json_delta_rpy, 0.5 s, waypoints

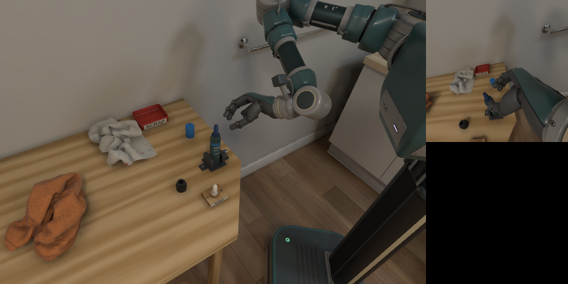R 451 -60 975, 70 27 -66, 35 -94 0, 32, tips 15 24 124, 23 70 125, 7 71 125, -10 40 66, -22 39 60. Base. Camera 435 525 1469, 8 -70 -71, -99 -15 4

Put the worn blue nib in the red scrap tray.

{"arm": {"position": {"x": 23.7, "y": 8.4, "z": -19.1}, "rotation": {"roll": 0.1, "pitch": 0.1, "yaw": -1.0}, "thumb": {"thumb_x": -0.2, "thumb_y": 0.3, "thumb_z": 0.1}, "index": {"index_x": 0.0, "index_y": -1.5, "index_z": 0.0}, "middle": {"middle_x": 0.0, "middle_y": -0.9, "middle_z": 0.0}, "ring": {"ring_x": 0.0, "ring_y": 0.0, "ring_z": 0.1}, "little": {"little_x": 0.1, "little_y": 0.0, "little_z": 0.0}}, "base": {"forward": 0.0, "left": -0.1, "turn_left": 0.0}}
